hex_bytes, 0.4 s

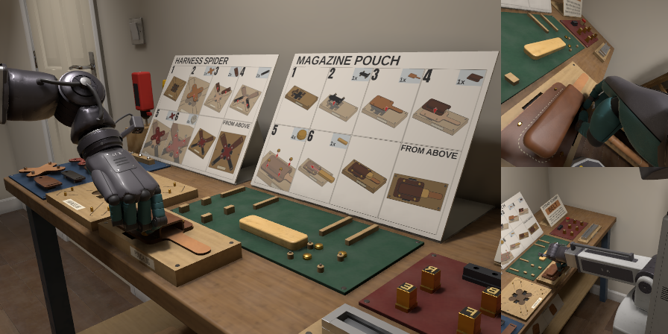R -175 280 634, 0 100 0, 71 0 -70, 0, tips 18 37 104, 19 57 104, 6 33 73, -8 29 66, -17 31 58. Base. Camera 306, -2 28 96, 100 6 0

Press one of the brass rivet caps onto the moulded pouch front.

8017FD839800800800FFF800800800800800800800800800800800800800800800800800800
